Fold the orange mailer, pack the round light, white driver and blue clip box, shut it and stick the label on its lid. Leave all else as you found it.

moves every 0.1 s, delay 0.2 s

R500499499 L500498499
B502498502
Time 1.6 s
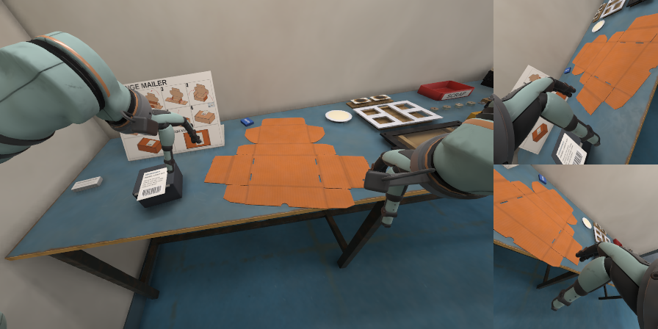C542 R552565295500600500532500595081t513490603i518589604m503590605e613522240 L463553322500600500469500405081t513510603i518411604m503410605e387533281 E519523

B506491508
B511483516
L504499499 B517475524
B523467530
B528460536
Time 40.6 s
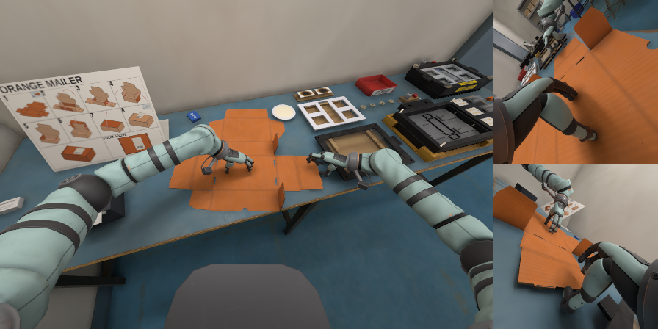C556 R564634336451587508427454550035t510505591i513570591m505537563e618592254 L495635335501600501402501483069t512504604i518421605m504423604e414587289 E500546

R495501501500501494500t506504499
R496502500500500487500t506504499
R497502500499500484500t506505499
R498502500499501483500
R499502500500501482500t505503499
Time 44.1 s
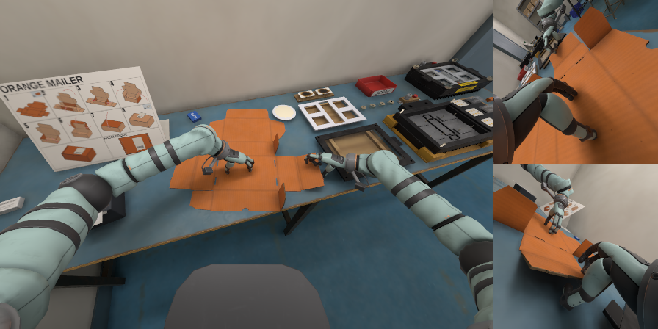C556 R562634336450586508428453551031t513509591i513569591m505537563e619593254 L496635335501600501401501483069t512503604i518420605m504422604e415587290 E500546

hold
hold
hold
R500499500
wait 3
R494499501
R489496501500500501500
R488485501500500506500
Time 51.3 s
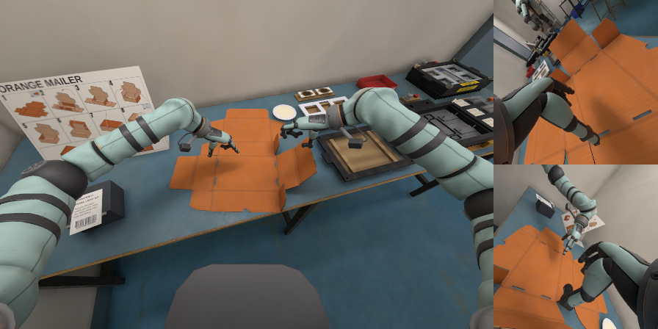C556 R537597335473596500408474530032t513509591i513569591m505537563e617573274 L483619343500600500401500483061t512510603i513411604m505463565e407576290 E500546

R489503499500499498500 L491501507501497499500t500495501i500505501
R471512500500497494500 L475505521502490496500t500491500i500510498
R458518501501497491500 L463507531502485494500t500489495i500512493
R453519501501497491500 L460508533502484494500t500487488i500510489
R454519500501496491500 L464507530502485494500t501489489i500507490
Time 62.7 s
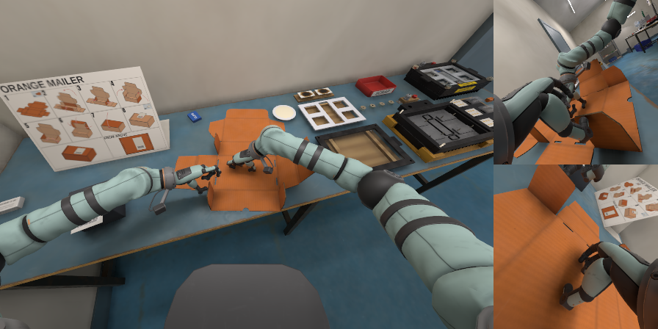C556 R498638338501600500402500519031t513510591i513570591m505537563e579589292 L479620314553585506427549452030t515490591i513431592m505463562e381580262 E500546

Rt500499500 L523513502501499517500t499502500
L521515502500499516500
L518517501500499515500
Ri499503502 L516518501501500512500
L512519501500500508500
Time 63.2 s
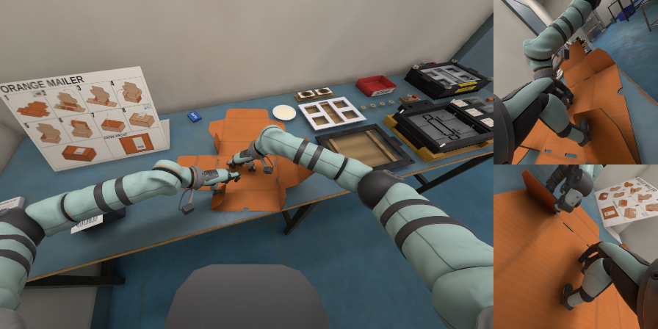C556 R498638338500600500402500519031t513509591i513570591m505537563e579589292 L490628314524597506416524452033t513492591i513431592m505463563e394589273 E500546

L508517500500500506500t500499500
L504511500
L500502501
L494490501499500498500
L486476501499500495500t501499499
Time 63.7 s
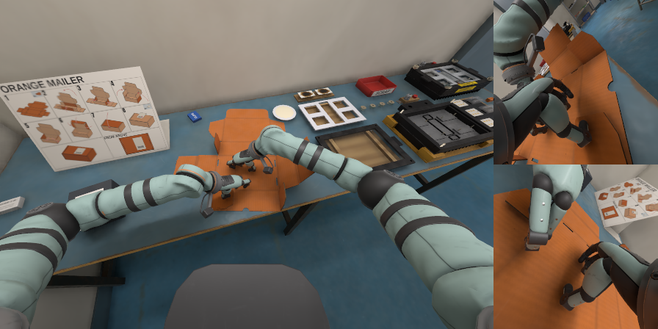C556 R498639338500600501402500519031t512509591i513570591m505537563e579589292 L495635314512599507413514452032t512492591i513431592m505463563e401593276 E500546

L476470501500500493500
L469473501500500492500
Rt500499501i499503503 L463481501500500494500
L460485501t500501500
L466478498
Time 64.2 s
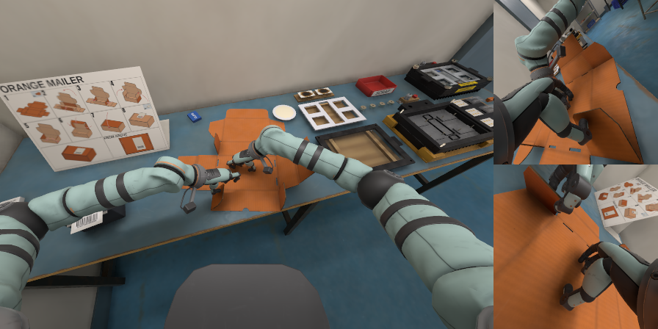C556 R498638338500600500402500519031t513509591i513570591m505537563e579588292 L484623314521597507415522452031t513490591i513431592m505463562e386580269 E500546

Ri499504502 L474471495499499499500t500502502i500498503
L483476494497497496500t500507508i500492509
L490485495495495491500t500511512i500487513
Rt499500501 L495492496494493488500t498516510i500485509
L499497496494492487500t500513505i500490503
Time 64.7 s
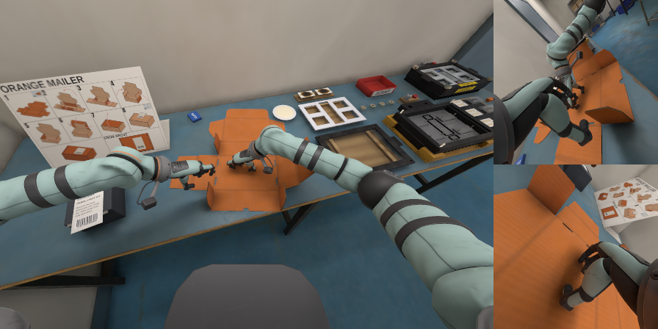C556 R498638338500600500402500519032t513509591i513569592m505537563e579589292 L469612312527596506418526449038t513494596i513425598m505463562e375564261 E500546

Rt498500501 L500499496494492487500i500495499
L500499496495492487500t501503500
L500499496495492486500t500502500
Rt497500501 L500499496494492486500i500497499
L500500496494492487500
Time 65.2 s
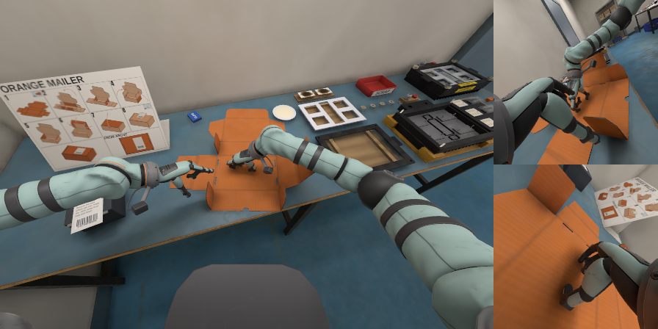C556 R498638338500600500402500519031t512509591i513570592m505537563e579589292 L469610309549587502435538434058t513509603i513414605m505463562e373566253 E500546

Ri500504501 L500500496494492487500
L500500496494492486500
L500499497495492487500
L500499498497495493500
L500500500
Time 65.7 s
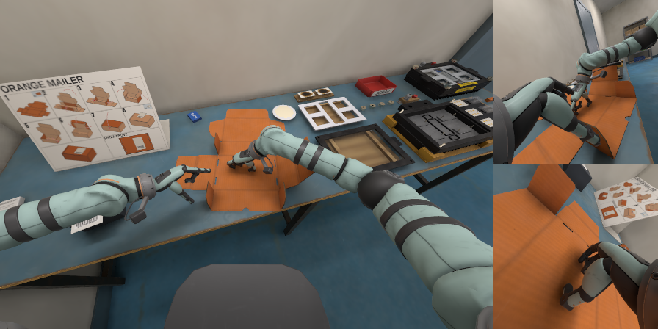C556 R498638338500600500402500520031t512509591i513570591m505537563e579589292 L469609306570572502457544421060t513511603i513412604m505463563e372571245 E500546

hold
Rt497499501
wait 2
L500500501
Ri500503502
L501500501
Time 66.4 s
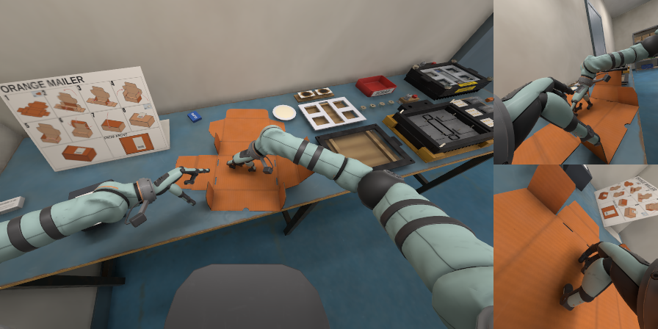C556 R498638338501600500402501520031t512509591i513570591m505537563e579588292 L470609306572569503461544419061t513511603i513412604m505463563e372573244 E500546

Rt497499501
L500500501
Rt497499501
Lt500501500i500498500
Lt500506498i501492497m500497510
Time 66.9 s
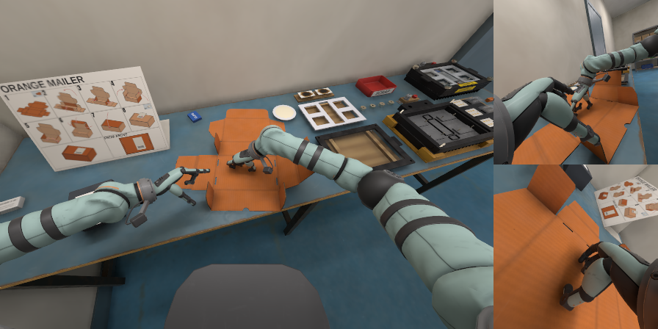C556 R498638338501600500402501520032t512509591i513570591m505537563e579588292 L470609306572569503461544419061t513511603i513412604m505463563e372574244 E500546

Lt498513493i503485492m498477530
Lt499517489i504485490m498445533
Lt500515488i504485489m499432518
Lm500449501
Lm501475494
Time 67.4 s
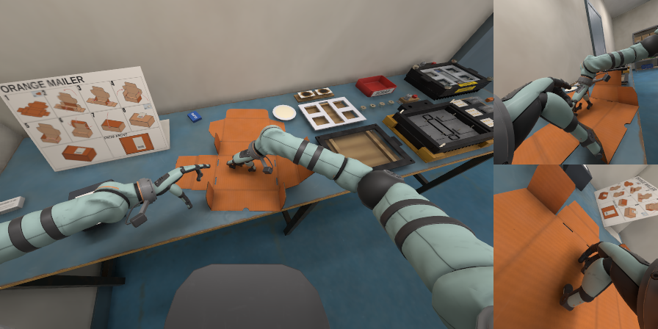C556 R498638338501600500402501520032t512509591i513570591m505537563e579588292 L470609306572569503461544419081t512527594i516396595m503418599e372574244 E500546

Lm500489495
Lt500501499
L501502500498498496500t500496504i500508506m500504504
L503506499495495491500t500491508i500514510m500512509
Ri500504502 L505509498494493488500t500489509i500515510m500512509
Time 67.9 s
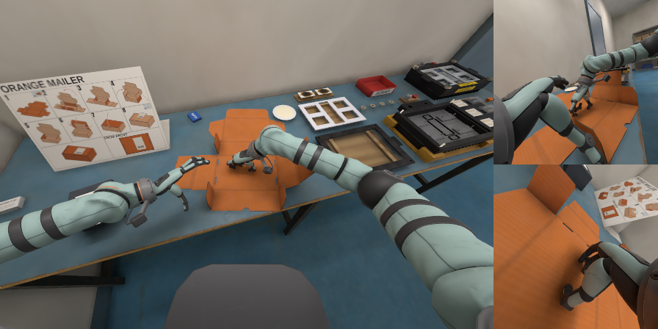C556 R498638338501600500402501520032t512509591i513570591m505537563e579588292 L470609306574567503463544418081t512530590i518391591m503391592e372574243 E500546

L506510497493493487500t500491506i500514508m500512508
L506510497493493486500t500494503i500506503m500505503
L506510497493492486500t500496502i500505503m500505503
L505511497493492487500t500495503m500504503
L505513498494493487500t500494503m500504502
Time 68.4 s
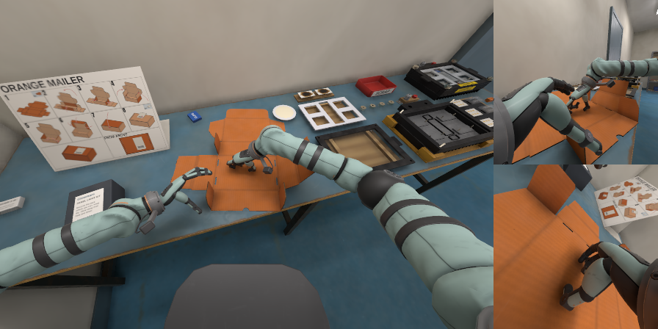C556 R498638338501600500402501520032t512509591i513570591m505537563e579588292 L473614304588547507485540409081t512518599i518408602m503405603e376586237 E500546

L504520502495494490500t500496501i500506502m500504501
L503530508497497495500t501500500i500501500m500501500
L501528511t500495501i500504501m500503500
Rt497498501 L500515513t500499501i500497499m500499500
L500502514500500500500
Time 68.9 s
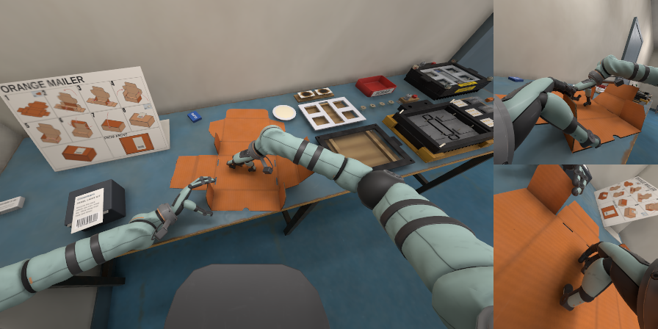C556 R498638338501600500402501520032t512509591i513570591m505537563e579588292 L476626306593534511499534406081t513513602i518412604m503410605e381591241 E500546

L500492514499501498500
L500485514499502497500
L500484516500502496500
L500484518500501495500
L500485521500501495500t500497501
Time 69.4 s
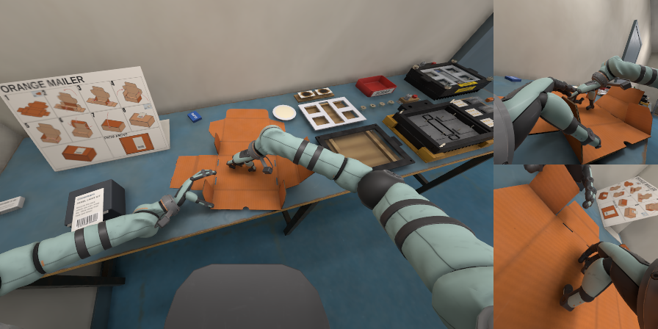C556 R498638338501600500402501520032t512509591i513569591m505537563e579589292 L476622313595530509498534406081t513514602i518410604m503409605e381589249 E500546

Rt498499501 L500488523500502496500
L500492525499502496500t498495502
L500494525500502495500
L500497523500502496500t495493502
L500500510500500499500t494493502
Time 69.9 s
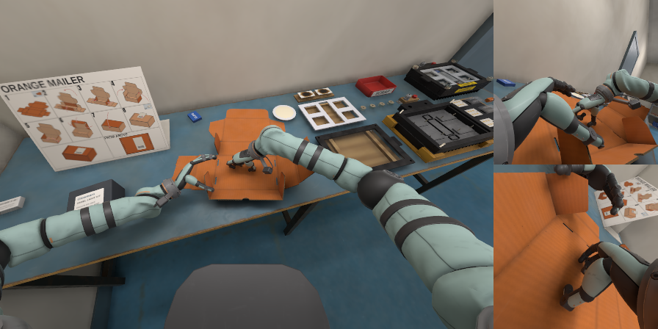C556 R498638338501600501402500520032t512509591i513570591m505537563e579589292 L476616324598521506499534406081t517515602i518410604m503409605e383585260 E500546

L500501487501499503500t493494502
L500500472501498506500t492496501
L500499469500498506500t492497500
L500491479
L500476497498500499500t499501500
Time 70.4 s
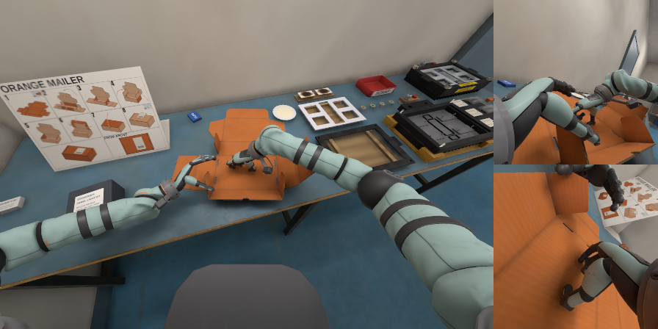C556 R498638338501600500402501520032t512509591i513570591m505537563e579588292 L476615317596526508499534406081t510508604i518410604m503409605e380586252 E500546

Rt498500501 L501473513493501498500t503503499
L502483523486501499500t504504499e500490515
L501491528483500500500e502491519
L501495529482500501500t502502500e503483527
L501497530481500501500
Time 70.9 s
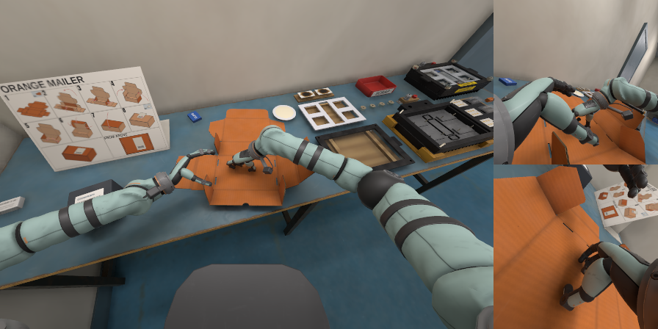C556 R498638338500600500402500520032t512509591i513570591m505537563e579589292 L476606323596526503498516401081t512511603i517410604m503409605e379581255 E500546

L500497531481500500500
L498500536483499501500
Rt497499501 L499503541485500502500
L499506547486500502500
Ri499503502 L500509551487500502500
